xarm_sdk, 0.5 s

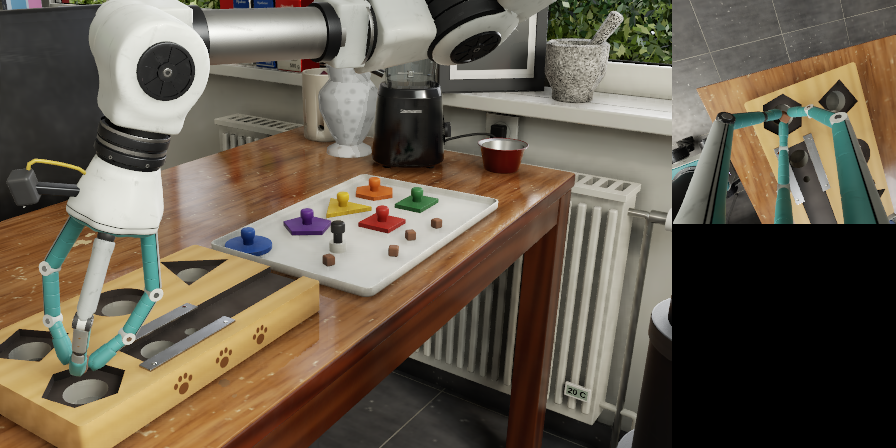R 503 250 71, 23 21 -95, 68 -73 0, 11, tips 0 -10 198, 12 5 199, -11 6 199. Base. Camera -46 581 430, 56 -75 -35, -80 -60 0
arm.set_servo_cartesian([502.7, 250.2, 71.1, -179.9, -18.3, 42.7])
arm.set_gripper_position(54)
arm.move_thumb(0.0, -10.1, 198.5)
arm.move_index(11.8, 5.5, 199.4)
arm.move_middle(-11.3, 5.7, 199.2)
base.move(0.0, 0.0, 0.0)

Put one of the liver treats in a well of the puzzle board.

arm.set_servo_cartesian([503.0, 250.7, 69.1, -179.9, -18.9, 43.1])
arm.set_gripper_position(0)
arm.move_thumb(0.0, -2.4, 195.6)
arm.move_index(-3.1, -1.3, 193.4)
arm.move_middle(3.7, -2.0, 193.2)
base.move(0.0, 0.2, 0.0)
